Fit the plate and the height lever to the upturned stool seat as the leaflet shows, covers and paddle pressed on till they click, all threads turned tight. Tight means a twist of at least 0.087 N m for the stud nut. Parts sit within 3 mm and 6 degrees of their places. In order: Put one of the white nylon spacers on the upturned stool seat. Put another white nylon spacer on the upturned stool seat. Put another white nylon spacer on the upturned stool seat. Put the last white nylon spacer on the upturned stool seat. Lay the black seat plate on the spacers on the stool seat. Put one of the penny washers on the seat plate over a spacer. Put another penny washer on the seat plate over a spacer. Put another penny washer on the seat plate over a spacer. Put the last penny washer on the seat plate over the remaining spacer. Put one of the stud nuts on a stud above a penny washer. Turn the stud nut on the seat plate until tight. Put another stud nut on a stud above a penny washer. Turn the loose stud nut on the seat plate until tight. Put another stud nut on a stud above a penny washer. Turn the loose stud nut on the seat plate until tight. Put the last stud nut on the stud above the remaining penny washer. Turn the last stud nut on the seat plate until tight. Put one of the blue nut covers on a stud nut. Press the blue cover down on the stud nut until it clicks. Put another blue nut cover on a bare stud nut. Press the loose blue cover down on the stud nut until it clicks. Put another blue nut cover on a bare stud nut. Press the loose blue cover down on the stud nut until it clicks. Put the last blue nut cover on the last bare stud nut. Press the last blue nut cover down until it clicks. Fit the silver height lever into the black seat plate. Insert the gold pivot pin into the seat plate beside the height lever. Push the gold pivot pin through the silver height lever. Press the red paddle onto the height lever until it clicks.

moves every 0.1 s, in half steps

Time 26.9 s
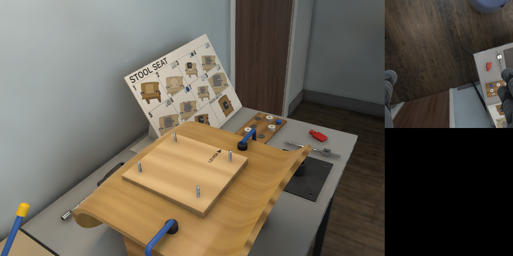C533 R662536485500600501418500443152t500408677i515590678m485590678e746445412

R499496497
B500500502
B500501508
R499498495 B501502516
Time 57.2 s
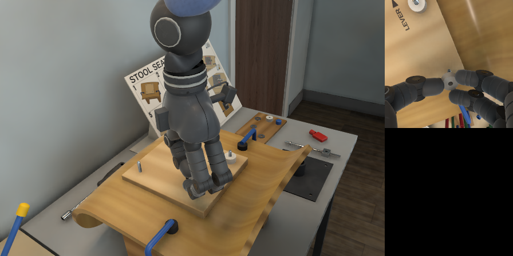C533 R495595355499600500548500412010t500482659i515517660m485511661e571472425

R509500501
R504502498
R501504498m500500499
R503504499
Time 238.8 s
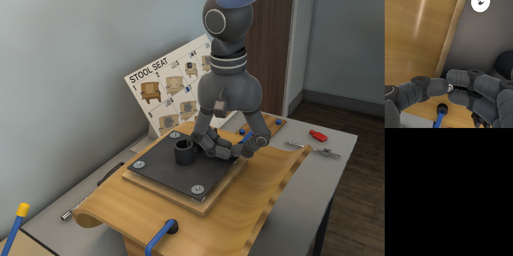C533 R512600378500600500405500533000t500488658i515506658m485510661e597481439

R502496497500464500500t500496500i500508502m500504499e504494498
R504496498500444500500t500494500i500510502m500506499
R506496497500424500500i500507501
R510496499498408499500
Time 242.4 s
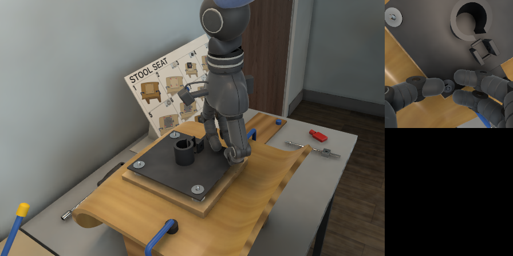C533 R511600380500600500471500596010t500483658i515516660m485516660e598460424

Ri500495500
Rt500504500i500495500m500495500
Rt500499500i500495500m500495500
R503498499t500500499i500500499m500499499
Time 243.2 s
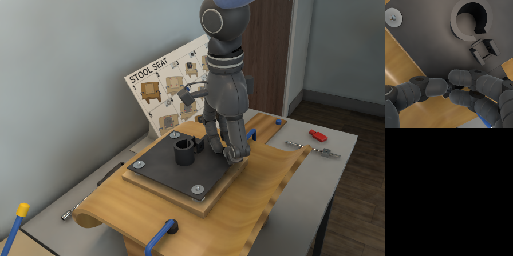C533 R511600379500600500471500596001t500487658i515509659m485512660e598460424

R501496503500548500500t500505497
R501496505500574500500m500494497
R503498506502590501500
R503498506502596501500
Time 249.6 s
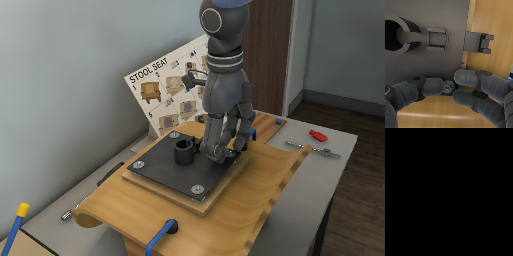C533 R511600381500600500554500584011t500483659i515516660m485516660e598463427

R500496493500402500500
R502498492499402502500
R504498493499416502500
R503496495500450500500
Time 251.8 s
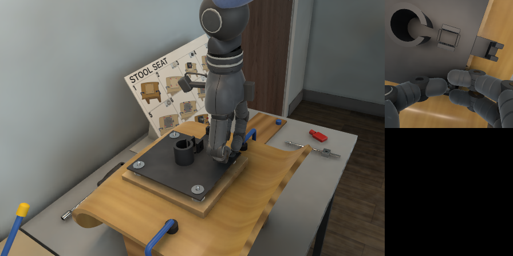C533 R511600381500600500537500593001t500486659i515508658m485511661e598464427

R506498506502598501500e505514512
R507498504502600501500e505516515
R507498504500598500500e504518516
R508498502500598500500t500506497i500499500m500494497
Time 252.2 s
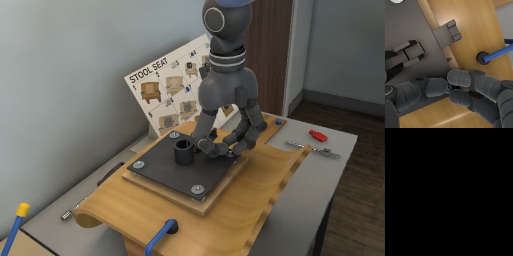C533 R512600381500600500590500544000t500486659i515507658m485511661e600467429

R508498502500596500500
R509498501503594499500
R510498499503594499500
R510498499500596500500
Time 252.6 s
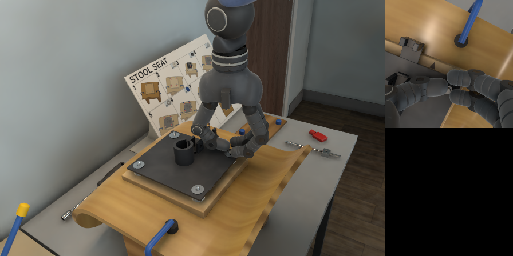C533 R513600382500600500597500475000t500487659i515506658m485512661e601470432

R511498497500594500500e506514510
R509498496500594500500e501510505
R507498495501596498500
R507498495501594498500
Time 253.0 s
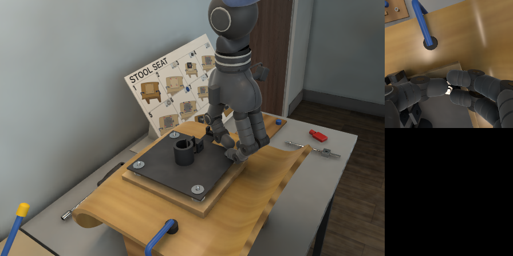C533 R514600381500600500556500417000t500487659i515506658m485512661e601472434

R506498494502594501500
R504498493502594501500
R504498493500594500500
R501498494500596500500e493512505
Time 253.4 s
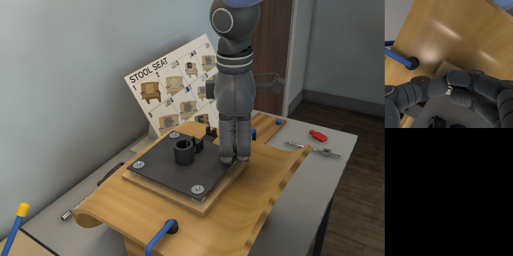C533 R515600380500600500481500402000t500488658i515506658m485513661e601475436

R501498494501596498500
R499498495501596498500
R499498495500594500500
R498498496502594501500
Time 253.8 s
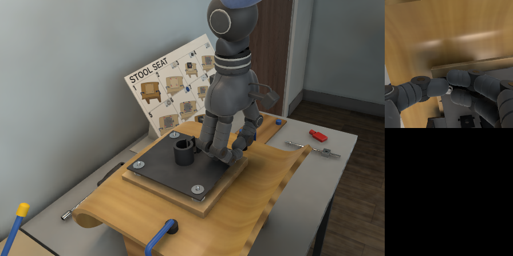C533 R514600379500600500427500431000t500488658i515506658m485513661e599477437

R497498498502594501500
R497498498500594500500t500503498m500491495e493512505
R496498500500596500500
R496498500502596501500
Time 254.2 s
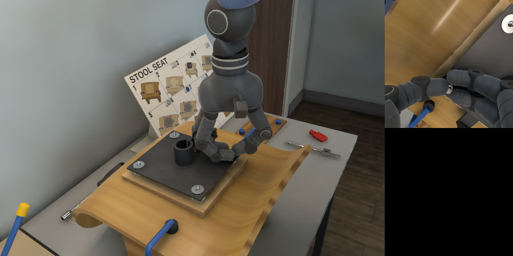C533 R513600378500600500400500503000t500488658i515506658m485513661e597480438

R497498501502568501500
hold
R503498499500504500500
hold
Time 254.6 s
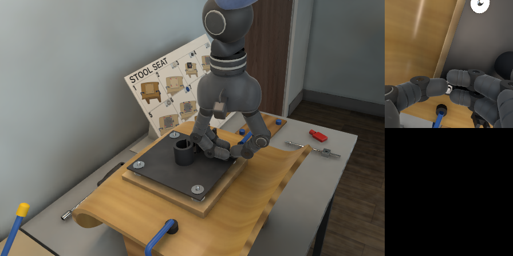C533 R512600378500600500406500533000t500487659i515506658m485512661e597481439

hold
R503498499500494500500i500499500m500493496
R504498498500484500500t500502499m500497498
R505496499500466500500t500499500i500501500m500501500
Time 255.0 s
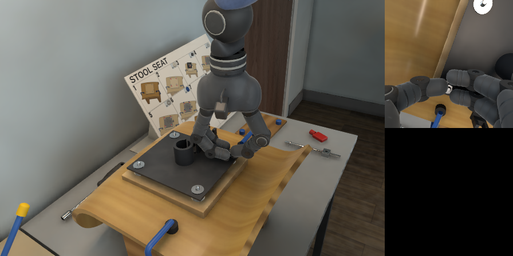C533 R512600378500600500404500528000t500487659i515506658m485512661e597481439

R505496499500446500500t500498500i500503500m500502500
R508496498500426500500t500496500i500504500m500504500e508492498
R510498499498410499500t500496500i500508501m500504500
R509498501498406499500
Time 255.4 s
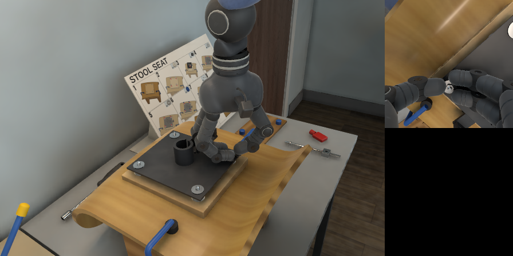C533 R513600378500600500403500476006t500484659i515510658m485515661e598479438

R508498502500406500500i500505501e509490496
R508498502500406500500m500501500e510488494
R506496501500406500500m500501500e509490496
R505496503498406499500
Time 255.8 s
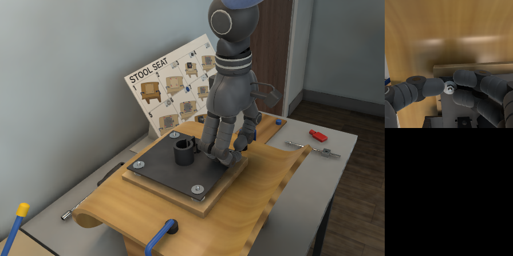C533 R514600379500600500441500419011t500483658i515515659m485516660e600476436

R504498505498408499500
R504498505500408500500i500501501
R502496504499408502500m500499500e507488492
R502496504500416500500
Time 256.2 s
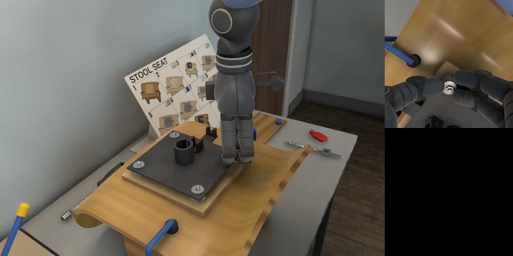C533 R515600380500600500498500400011t500482659i515515660m485517660e601474435

R503498502500450500500
R501498498500482500500
hold
hold
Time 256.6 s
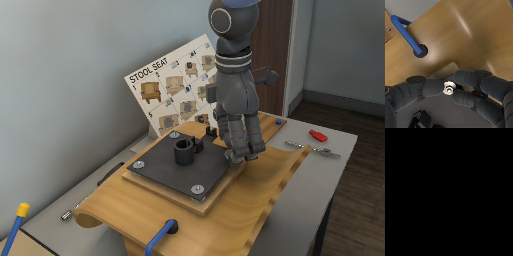C533 R515600381500600500529500404011t500482659i515516660m485516660e601473434

hold
R500496496
R500496496500498500500
hold
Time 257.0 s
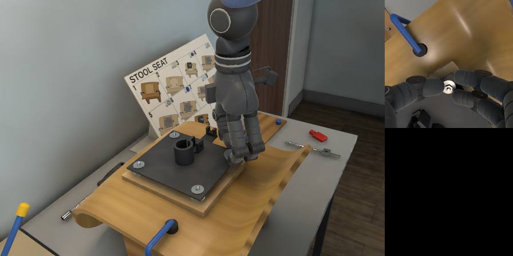C533 R514600380500600500530500405011t500482659i515516660m485516660e600473434

hold
Rt500504500i500496500m500496500
Rt500505500i500495500m500495500
Rt500505500i500495500m500495500
Rt500504500i500495500m500495500
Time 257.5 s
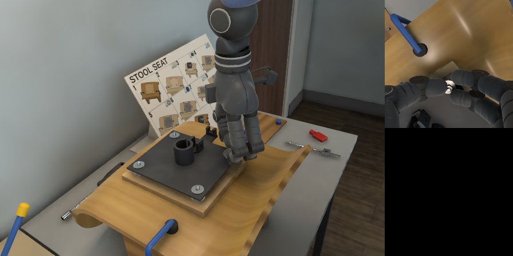C533 R514600380500600500530500405003t500486659i515512660m485512660e600473434

Rt500499500i500499500m500499499
Rt500507495i500495496m500493495
Rt500515489i500489492m500486491
Rt500520485i500485490m500481488
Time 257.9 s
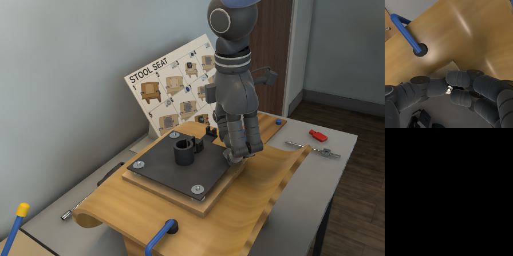C533 R514600381500600500530500405000t500488658i515503655m485513661e600473434

R503496499499504502500
R502496497500522500500t500521485i500491496m500478487
R503496495502546501500
R502498492502568501500t500522484m500477486
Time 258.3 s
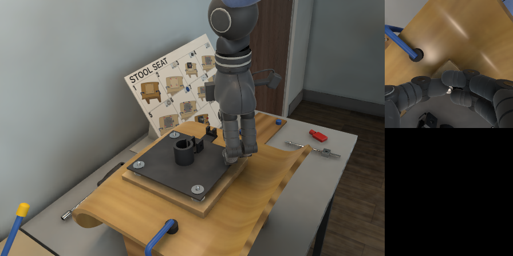C533 R514600380500600500507500400000t500488659i515500655m485513661e601473435

R502498492502582501500i500491495m500476486
R500498493500588500500
R500498493500588500500e494512506
R500498493500588500500
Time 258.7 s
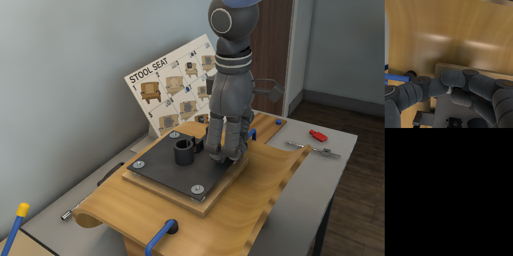C533 R514600379500600500446500416000t500489659i515499656m485513662e600476436

R497498494502588501500
R497498494502588501500
R496498495500588500500
R496498495500590500500
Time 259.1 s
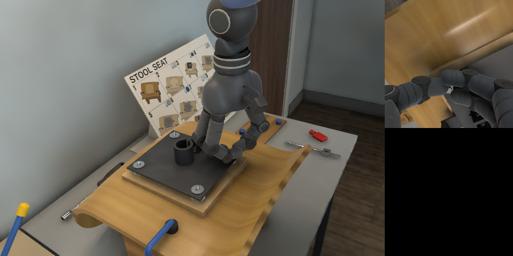C533 R513600378500600500406500467000t500489659i515499656m485513662e598478437

R495498497500584500500e493510505
R496498495500552500500t500523483i500491494m500475485
R499498495500520500500
hold
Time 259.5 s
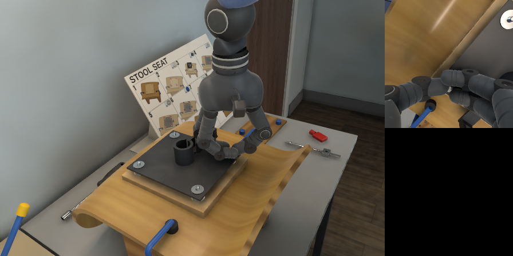C533 R513600379500600500400500498000t500489660i515499656m485512662e598479438

hold
Rt500518488i500493495m500481489
Rt500507496i500497498m500493496
Rt500499500i500501500m500501500
Rt500498500i500502500m500503500
Rt500497500i500504500m500504500
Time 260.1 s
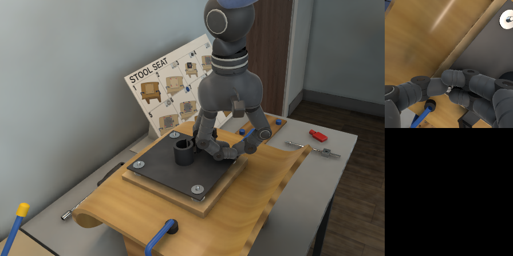C533 R513600379500600500400500498000t500488660i515500656m485511662e597479438

Rt500496500i500504500m500506501
Rt500495500i500513502m500510500
Rt500496500i500512503m500510500
Rt500497499i500510503m500509499
